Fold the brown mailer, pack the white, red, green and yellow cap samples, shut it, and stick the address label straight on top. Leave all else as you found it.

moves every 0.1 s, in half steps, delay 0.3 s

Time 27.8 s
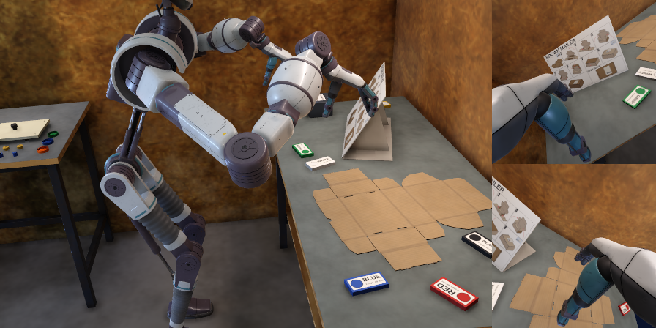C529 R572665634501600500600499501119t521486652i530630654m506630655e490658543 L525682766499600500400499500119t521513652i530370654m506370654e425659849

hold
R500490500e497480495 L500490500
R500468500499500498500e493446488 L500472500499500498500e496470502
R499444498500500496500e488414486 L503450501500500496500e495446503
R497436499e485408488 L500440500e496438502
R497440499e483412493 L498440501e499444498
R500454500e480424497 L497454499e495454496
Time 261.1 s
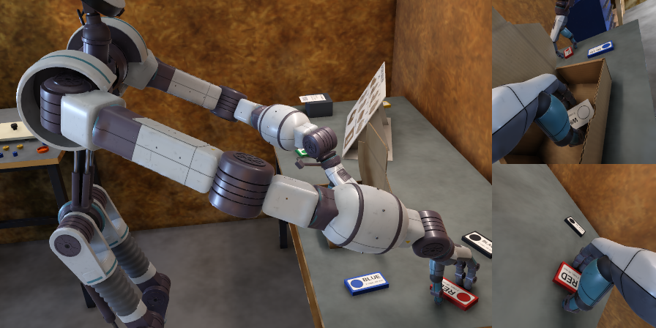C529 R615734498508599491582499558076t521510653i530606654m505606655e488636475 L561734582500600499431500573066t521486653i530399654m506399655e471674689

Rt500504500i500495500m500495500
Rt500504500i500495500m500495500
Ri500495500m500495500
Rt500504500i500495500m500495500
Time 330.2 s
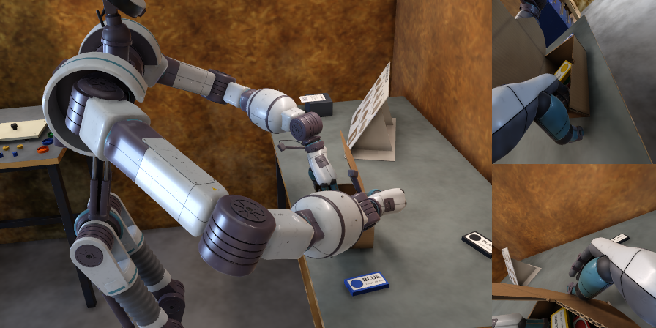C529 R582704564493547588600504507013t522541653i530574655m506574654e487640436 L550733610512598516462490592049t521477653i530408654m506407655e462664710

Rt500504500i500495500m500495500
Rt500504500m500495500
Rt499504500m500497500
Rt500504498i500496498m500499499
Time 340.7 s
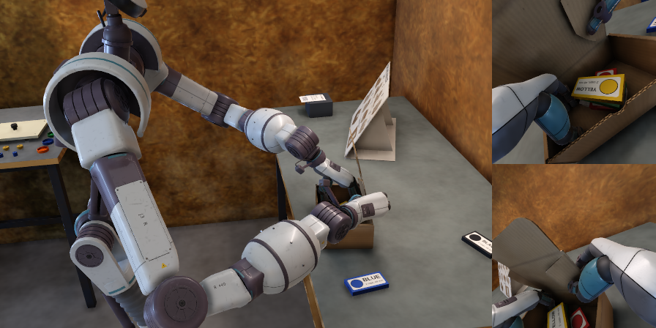C529 R574704560512546588599486494003t521544651i529566653m506569654e451689444 L559735600501600506402500519050t521478653i530407654m506407655e463681694

R490506485499500498500
R486506478498502496500t500499500i500500499m500500499
R487506471496502497500t500498499i500501499m500500498
R488506465495502498500t500493500i500508499m500506498 Li499496501
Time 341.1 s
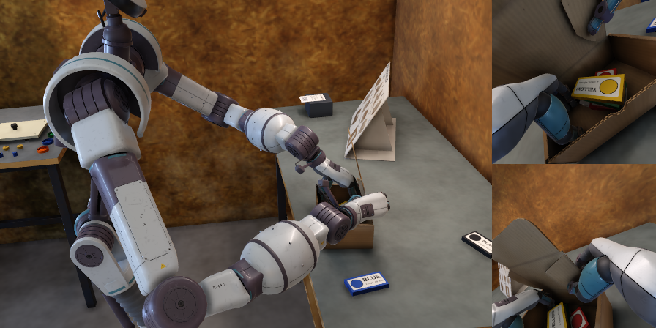C529 R573704559512546588599486494007t522542651i531569654m506571655e450689444 L559734600501600506402500519050t521477653i530407654m506407655e463681694

R492506459t500487501i499514500m499512498 Lt505500501
R497504447496500500500t500482502i499519500m499514498
R502502436496500502500t500492501i498510500m499506498 L499530503
R501502429495500503500t500497501i498508500m500503500 L499516503t505501501
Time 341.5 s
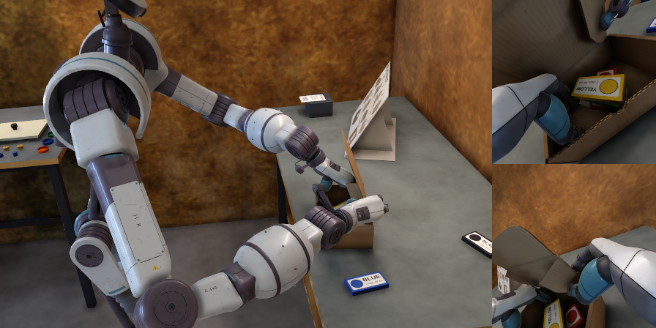C529 R571704554514548587598483493018t522538651i532574654m506578655e446688440 L559734600501600506402500519050t521477653i530407655m506407655e463681694

R496502432491500505500t500499500i499502501m500501501 L496494502
R476500450481500508500t500495500i500503501m500504501 L493464499i500496500
R450498470470498511500t500496500 L489432497t501501500i500499500e510478511
R431500485462498513500t500498500 L485412497t497500499i501503499e518470513
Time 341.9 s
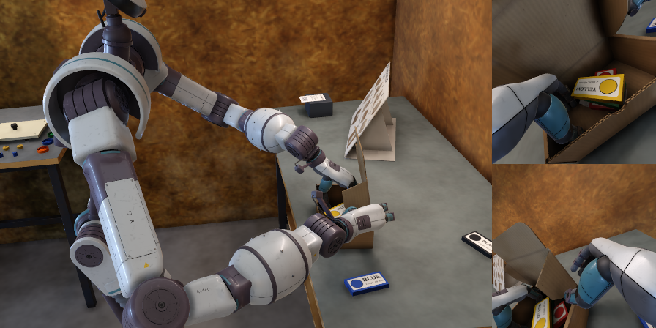C529 R569705543514550585598484493045t522525653i530590654m505589653e444679431 L559734600501600506402500519049t521476653i530407655m506407655e463681694

R427502491460498514500t500501500 L482414500498500501500t496501499i500502499m500499500e515470515
R429506494459498517500 L485428519490498503500e495472530
R432504500458498515500 L489440544482498505500
R432506513457498513500 L492462574472498508500m500499500
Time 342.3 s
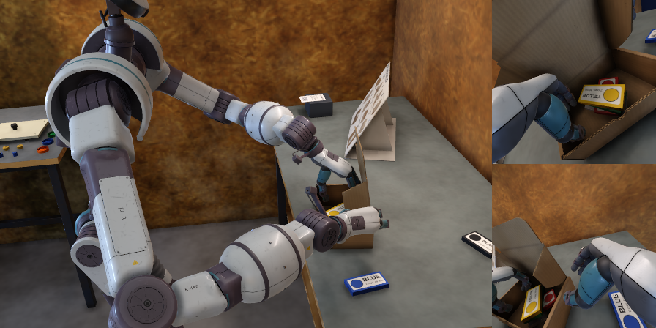C529 R561705535510565575599489496052t522521653i530593655m506593654e439672424 L558723600503600506402502519052t525478654i529404655m506407655e464678697

R434506533457498509500 L491476591463498508500
R438504551455498505500e546530537 L492484601461498507500
R443504559456500503500e561544556 L492484601461498507500
R449504566456500503500e571554574 L495486598461496507500
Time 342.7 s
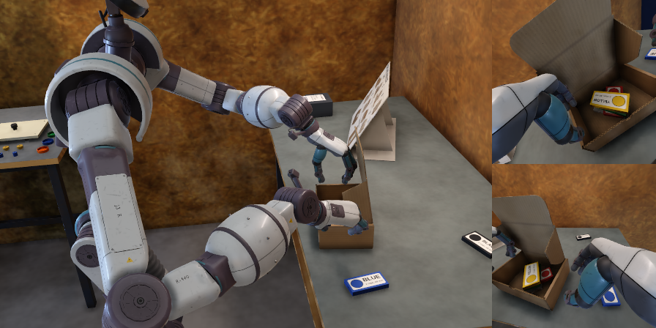C529 R547706534503584555600498498050t522522653i530593655m505593654e438669421 L555710606501600496402501518053t522479653i529405654m506406655e460672706

R452508568456498503500e579562589 L501490592459496508500
R471504574455498501500e594558609 L524490576459498504500
R487508579454498502500e604554624 L548494556459498499500
R505506583454498502500e613542637 L579498530460496496500
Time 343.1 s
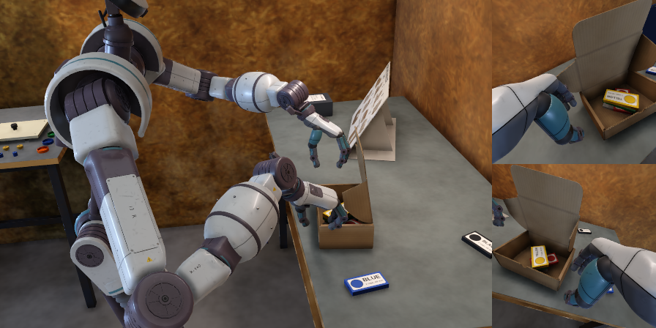C529 R536707543501596529600500497050t522522653i530593655m505593654e448676430 L553706625496595470401501516053t522479653i529405654m506405655e443664721

R514508583454498504500e610528641 L599504511460496494500
R529510580457498500500e603514635 L609508497462496493500
R545508569461496498500e592494619 L612504493463496490500
R573512540469492496500e571480574 L607506493466496491500
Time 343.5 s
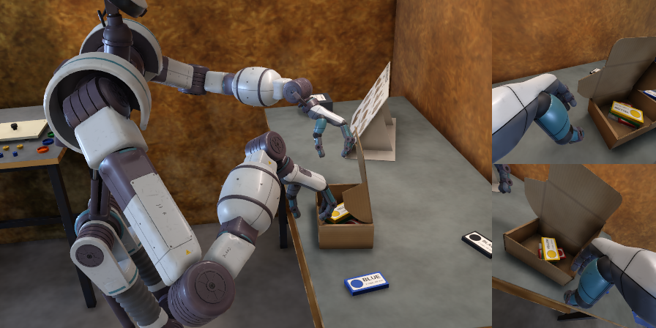C529 R532708556501600499600499498050t522522653i530593655m506593654e467686452 L562703635496584446401504514053t522479653i529405654m506405655e438661724

R596516510481490494500e544472529 L598508493469496492500
R587536486491490496500e515480494 L578506493476496492500
R560556477498492496500e493494479 L554504492484498495500
R531576472e476508472 L528504494492498497500
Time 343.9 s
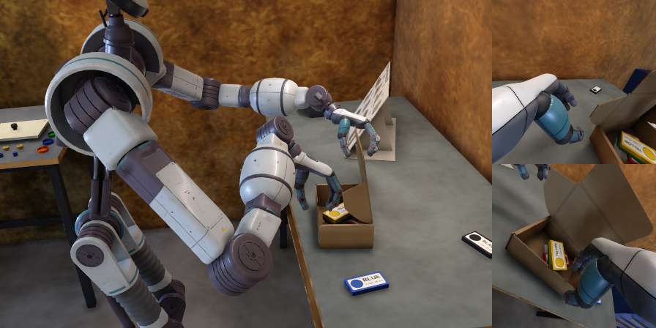C529 R541709568501596473600499500050t522522653i530593655m506593654e485686474 L584703633500567426401512511053t522479653i529405654m506405655e450673712

R515580472e469514471
R506570477 L500500500499498498500
R504558482
R502546487
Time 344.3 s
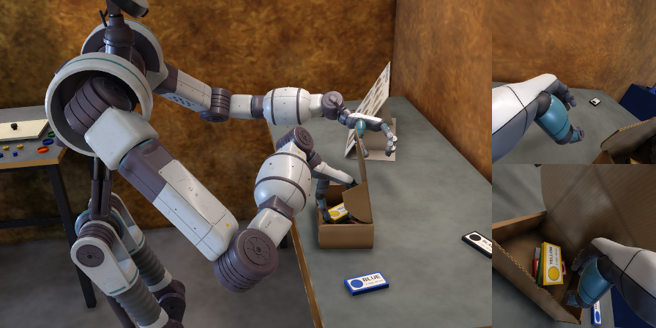C529 R555719564504595469600497505050t522522653i530593655m506593654e486684472 L596703631503557418402516508053t522479653i529405654m506405655e458679701

R502538490
R496540493 L500504500
R497538495i501499500
R496534497
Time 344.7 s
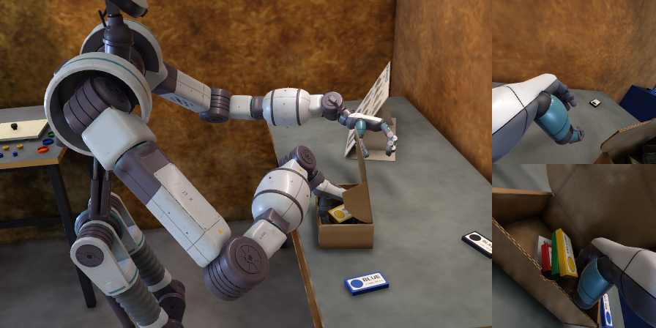C529 R557730560506595469600496505051t522522653i529594655m505593654e481687469 L596702631504556418402517507053t522479653i529405654m506405655e457680701

hold
Ri502499500
Rt502503500i501497500m500499500
Rt503507500i501495500m500498500
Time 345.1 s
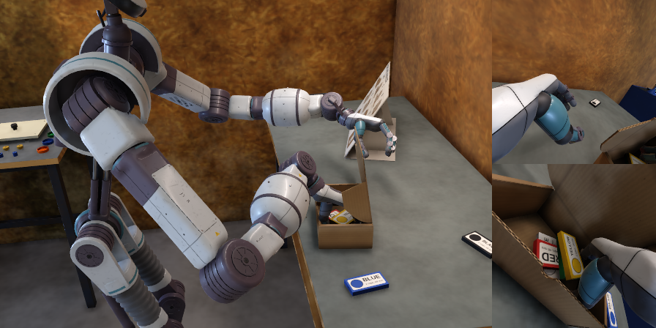C529 R557733559506595470600495505050t519523652i529595654m505593654e480688469 L595703631504556418402517507053t522479653i529405654m506405655e457680701

Rt503509500i501493500m500497500
hold
Rt503507500i501494500m500499500 L509498500
Rt503504500m500501500 L510498502
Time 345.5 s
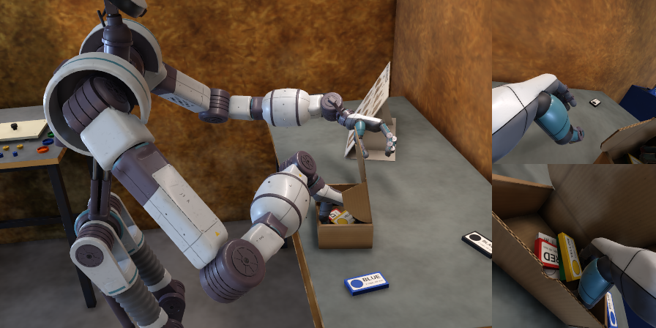C529 R557733559506595470600495505049t519524652i528595654m506592654e480688469 L595703631504556418402517507053t522479653i529405654m506405655e457680701

Rt503503500i502495500
Rt503502500i502496500m500502500
Rt503501500
hold
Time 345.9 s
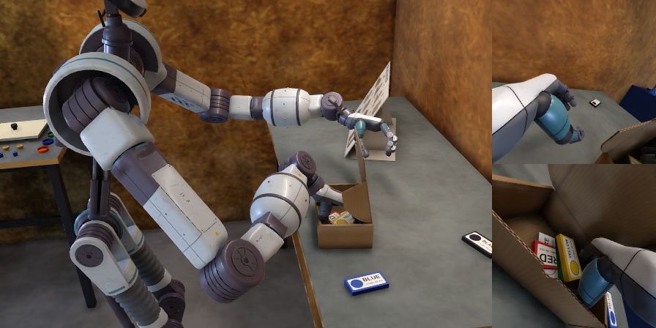C529 R557733560506595470600495505048t519525653i528595655m506590654e480688469 L596703631504556418402517507053t522479653i529405654m506405655e458680700

R498528496t502500500i501497500 L502502487
R498530496 L501504463501500502500
L496504441500502504500
R497530495t503502500i502497500 L490504433
Rt503504500i502496500 L476506447
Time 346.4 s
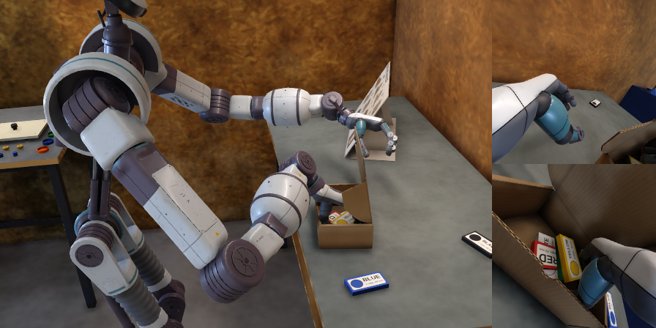C529 R557733559506595470600495505049t519524653i528594654m506592654e480688469 L596702631504556418402517507053t522479653i529405654m506405655e458680700

Rm500499500 L456510473499500503500
Rt503505500i502495500 L442510492496500502500
L435512493
L440512475494502501500e451508523
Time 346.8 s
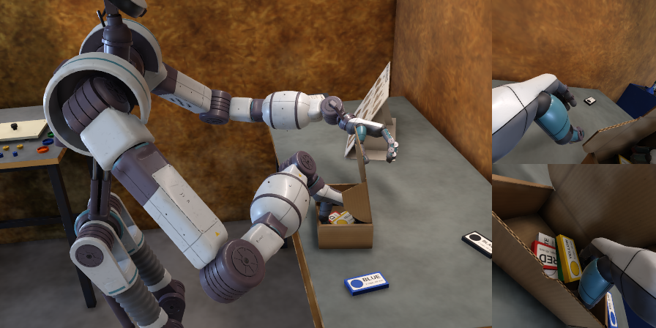C529 R557733560506595470600495505050t519523652i528594654m506592654e480688469 L593703619502557418401515508053t522479653i529405654m506405655e458681699

Rt503504500i502496500 L450510461491502500500
L462506450488504502500t501501500
Rt503503500m500501500 L476494447483504502500t502499500i500502500m500502499
Ri502497500 L492480450479504502500t502492499i500507499m500504499
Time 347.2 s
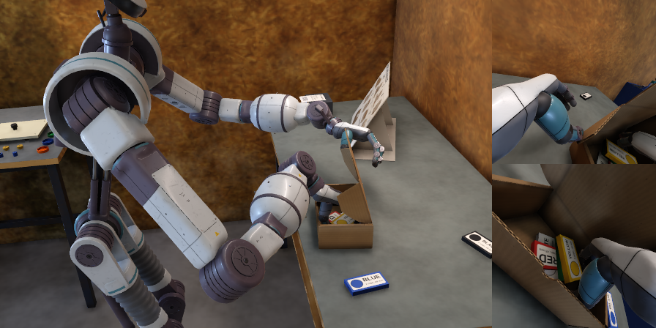C529 R557733560506595470600495505049t518524652i528594654m506591654e480688469 L580705617502555417401514507051t521476653i529405654m506405655e448682705

Rt503502501 L502472456472504503500t503480496i500514498m500508498
L508468464470504502500t504470492i500520496m500511498
L509466470470504502500t504473492i500518496m500511498
L508470476471504502500t503482495m500508499
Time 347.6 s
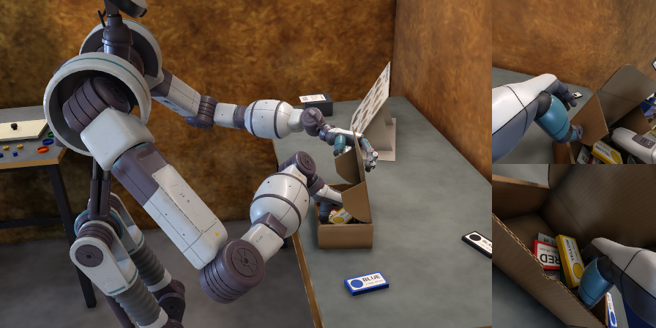C529 R557733560507595470600495505049t518524652i528594654m506592654e480688468 L574703608500546411401515508045t520473652i529407654m506407654e444687703

Rt503501500 L508476480477502503500t502489498i500511498m500508499
R497532495i502498500 L506480481483502502500t503489497i500512497m500506499
L505480484487502500500t503487496i500513497m500507499
L502486487488502499500t504484494i500514495m500507499
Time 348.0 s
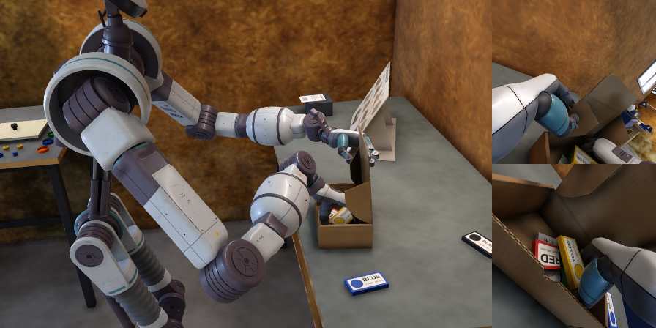C529 R557733560506595470600495505049t518524653i528594654m505592654e480688469 L574696602496528404401514508007t521449647i529423651m506419652e444694694

Rt504504500i502498501 L504490495t504484494i500514496
Rt504506500i502496501m500499500 Lt504483493i500515495m501506499
Rt504507500 L504496500t505482493i500516495m501506499
Rm500497500 Lt505480492i500516494m501507498
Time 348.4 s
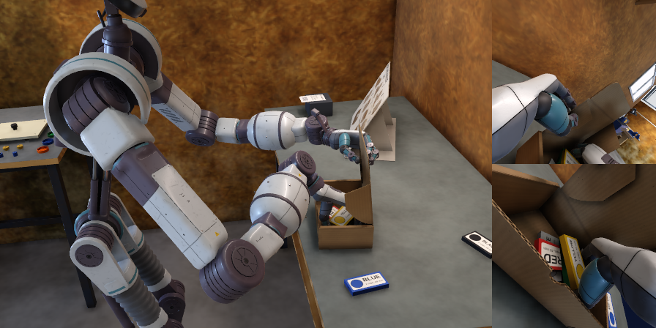C529 R557732559507595470600494505050t518523653i528593653m505592654e480688468 L574692598495518402401514508000t521447648i529427652m506426651e445697689

Rt504506500i502497501m500498500 Li500517494
Rt503502500i502500500m500501500 Lt505479491m500508498
hold
Rm500501500 Lt506478490i501518493m500508497
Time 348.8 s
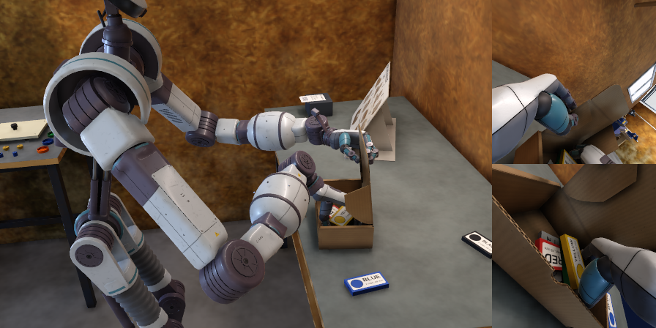C529 R557732559508595470600493505048t518523653i528593654m506590654e480688468 L574691598495517402401514508000t520447649i529428653m506428652e445698689

Rt504500500i502500501m500502500
Rt504503500i502498501m500501500
Rt504504500
Rt504506500i502497501m500499500
Rt504507500i502496501m500498500
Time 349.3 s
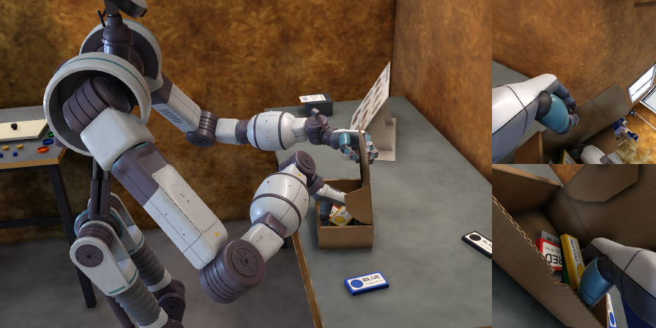C529 R557732559508595470600494505049t518523652i528593653m505592654e480688468 L574691598495517402401514508000t521447650i530428653m506428653e445698689

hold
Rt504504500i502498501m501500500 L504502500
Rt504502500i502499501m500501500 L504504498
Rt504501500m500502500
Ri502500501 Lt506476490m500508497
Rt504500501
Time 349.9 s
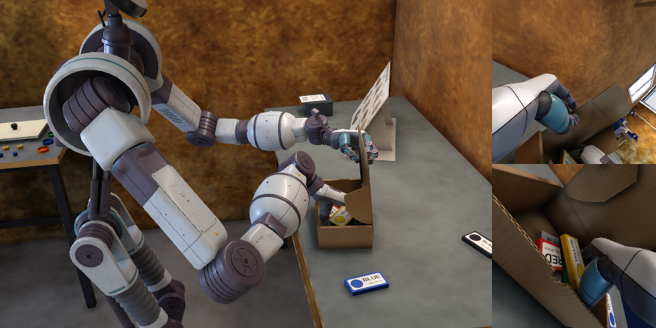C529 R557732559508595470600493505048t518524653i528592654m506591654e480688468 L575691598495517402401514508000t521448650i531429653m506428653e445698689

Rt504501501 L504502498
Rt504503501i502499501m500499500 L504504498t505481492i499514494m501507497
R495540496t504501500 Lt502493497i499506498m500503499
R495542496i502500501m500500501 Lt500501500i500500499m500500499
Rm500501500 L504506495i500499500m500499500
Rt504500501 Lt501500500
L504510495t501499499i500499500m500499500
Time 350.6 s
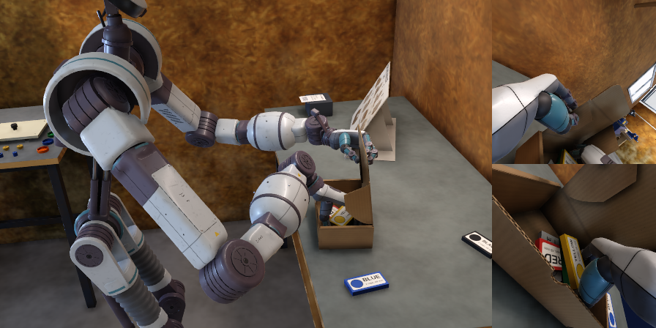C529 R557732559508595470600493505048t518524653i528592654m506592654e480688468 L574691599495517402401514508000t521448650i530428654m506428653e444698689

Rt504500501 Lt502503502m500499501
L503510496t503491498i499508498m500503499
Lt504479492i499515495m501507497
Lt503479492i499513496m501507497
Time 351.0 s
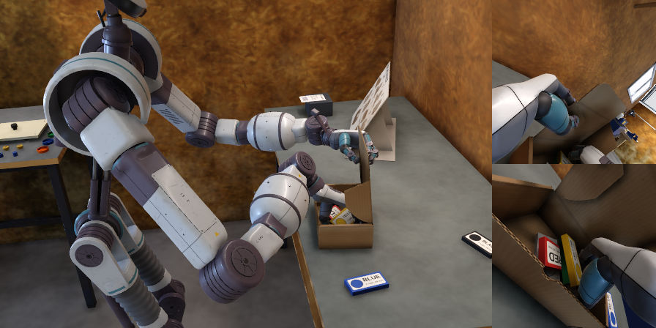C529 R557733560507595470600495505048t518525652i528593654m506593654e480688469 L575691598495517402401515508005t520451651i530426654m506426653e445698688

Rt504499501 Lt503478491i499514495
Lt503476489i499516494m500507497
Lt503475488i499517493m500508497
Lt503474488i500518493m500509497
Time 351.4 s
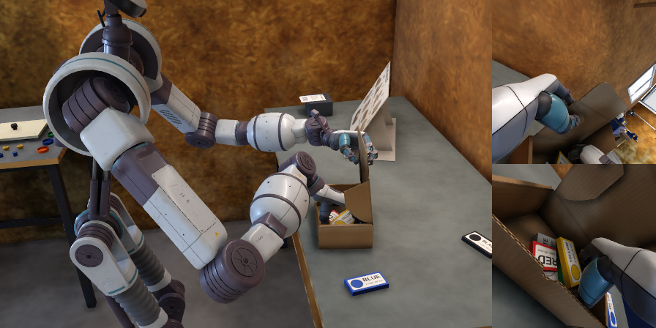C529 R557733559507595470600495505048t518525652i528594654m506593654e480688469 L574692598495517402401515508002t521450651i530427653m506427653e444698688

L506508499
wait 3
R499516498e504496498
R503498501
R504484503
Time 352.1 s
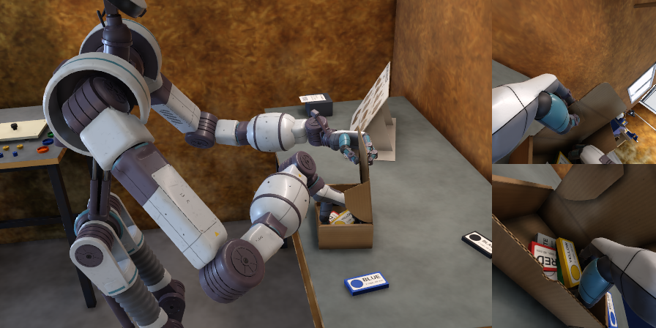C529 R557733560506595470600495505048t518525653i528594654m506593654e480688469 L574692598495517402401515508001t522450651i531427653m506428653e444698688

R502470508
R499466512t500498500 Lt501474488
R497474515i500501500
R498488517498500501500t500499500
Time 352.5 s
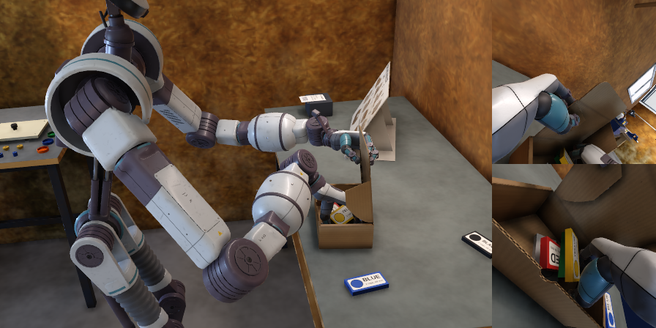C529 R557731560506595470600496505048t521524653i530593655m506593654e481687468 L575692598495517402401515508001t522450651i531427653m506428653e445698688

R499498519
R500504521
R498502522
R498494517
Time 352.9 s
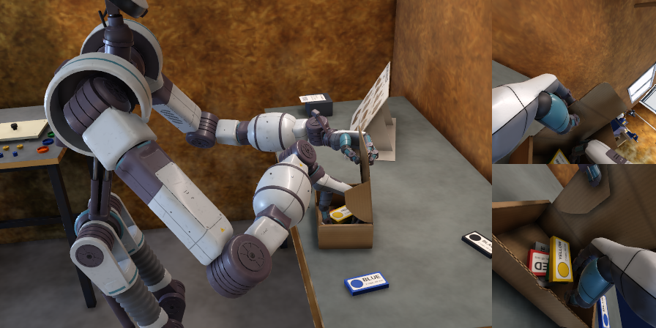C529 R557726563506595469600496506050t521523653i530593655m506593654e483686471 L575692598495517402401515508001t521450651i531428653m506428653e445698688

R496486514e512494510
R496472509
R493458508
R486440512
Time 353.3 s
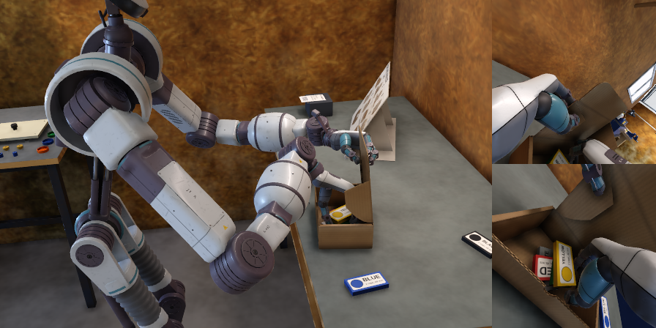C529 R557724566505595469600496506050t521523653i530593655m506593654e485687474 L575692598495517402401515508001t521450651i531428653m506428653e445698688

R476424519t500502500i500498500m500499500
R466414525499496498500t500505500i500494500m500495500e528480519 Lt500474488i499517493
R456408528497494495500t500505500e531476520
R449402527496492493500t500504500m500495500e533474523
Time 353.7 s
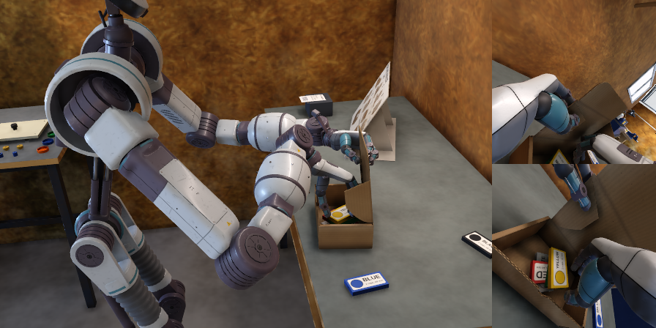C529 R555714569506595469600496506050t521523653i530593655m506593654e488685476 L575692598495517402401515508001t521450651i531428653m506428653e445698688

R447404528496492493500t500507499i500496499m500499500e536470526
R461418525496492493500t500501500i500499500m500499500e557432510
R475436520497494495500e576388494
R484446513e577370487
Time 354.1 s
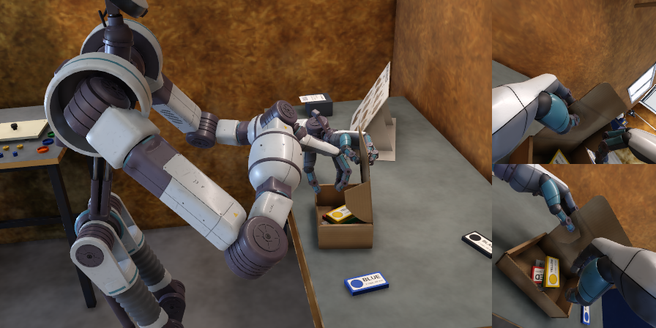C529 R546695574511594469599491510039t521528653i530588655m506588654e493681479 L575692598495517402401515508001t521450651i531427653m506428653e444698688

R487446514502498499500e562382494
R498428522505496497500e547412507
R514408531511496494500e533438516
R539404536518496495500e525458516 Le501496506
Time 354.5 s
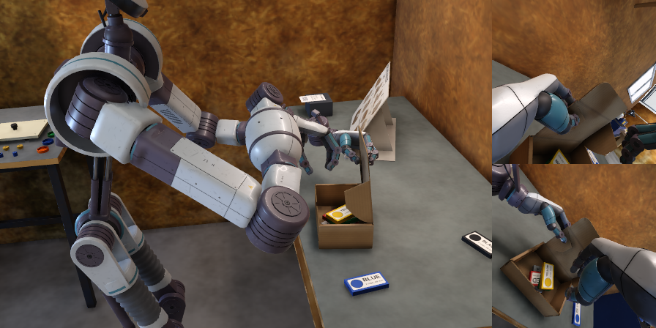C529 R540682578517593468598487514038t521529653i530587655m506587654e506662479 L575692598495517402401515508001t521450651i531428653m506428654e444698688

R564414536522498495500e516468509
R584430530525500496500e510478502
R594436527527500495500e506484499
R599446525531500495500e501494493 Lt499474488
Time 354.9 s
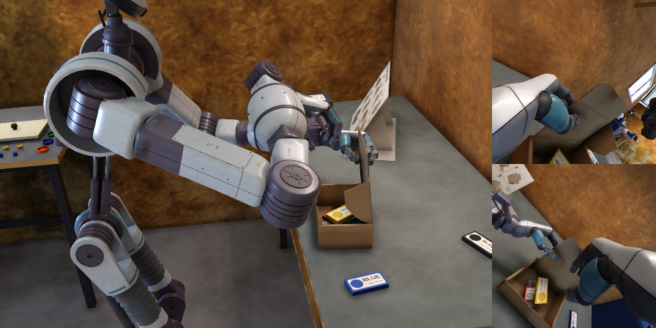C529 R545664584522595477597482516038t521529653i530587655m506587654e514648482 L575692598495517402401515508001t521450651i531428653m506428654e444698688

R601454524536498495500e494504489
R598468518539496493500e486518478
R590484511541494492500e477530469
R574506504541492492500
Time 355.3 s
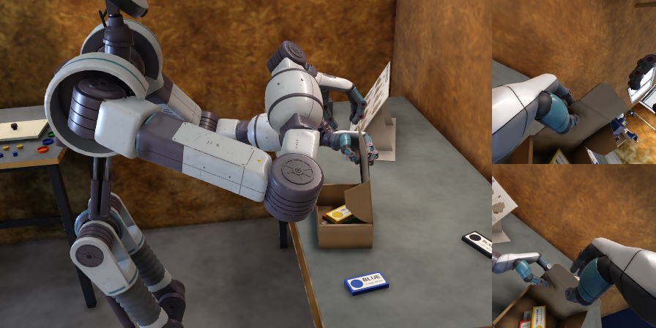C529 R563652591524597495597477512038t521529653i530587655m506587654e515644482 L575692598495517402401514508001t521450651i531428653m506428654e445698689

R559516500538492491500
R542524498530492493500
R529518498522494495500
R515510499513496495500
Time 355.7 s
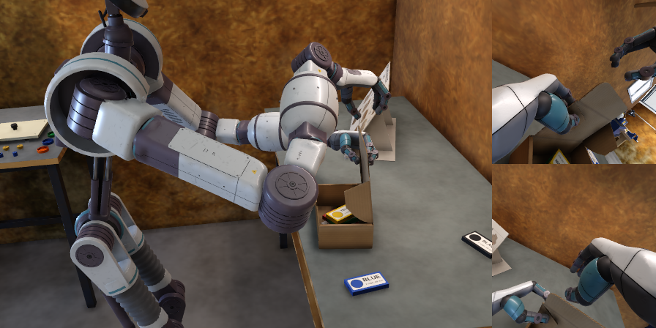C529 R579648594528594521595470509038t521529653i530587655m506587654e512648478 L575692598495517402401515508001t521450651i531428653m506428654e445698689

hold
hold
hold
Lt498474488
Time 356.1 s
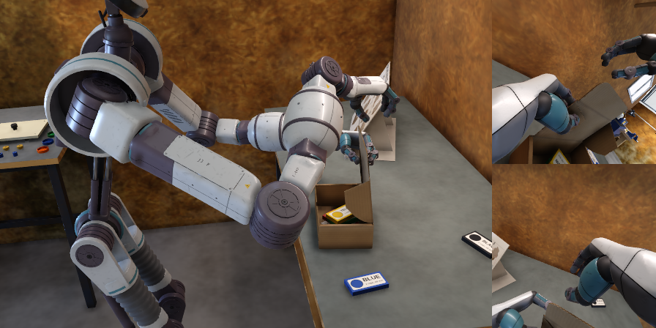C529 R584650595530589534594466508038t521529653i530587655m506587654e507655473 L575692598495517402401514508001t521450651i531428653m506428654e445698689

hold
R502504499
R500506500
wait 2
R502502499
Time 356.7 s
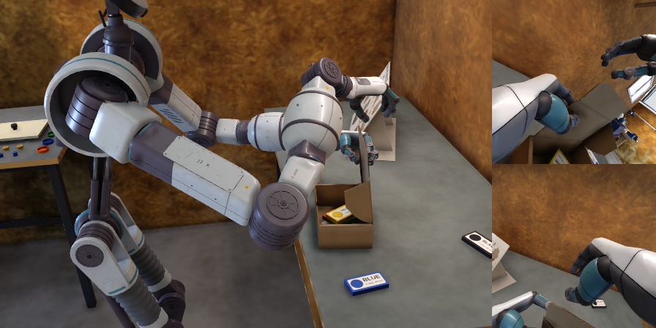C529 R584651595530589534593465508038t521529653i530587655m506587654e506656472 L575692598495517402401514508001t521450651i531428653m506428654e445698689

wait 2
R507516501498500505500
R514534501497498511500
R515550503498498513500e501504506
R510554506498498513500
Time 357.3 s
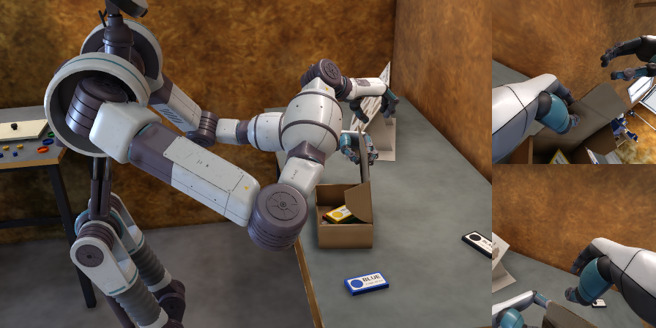C529 R584651595530589534593465508038t521529653i530587655m506587654e506656472 L575692598495517402401514508001t521450651i531428653m506428654e445698689

R485542506 L493508499501500506500
R460526505 L484510499502500512500t497474488
R443514503 L478512500501500515500
R438512503501500497500 L480512501501500515500i498515494
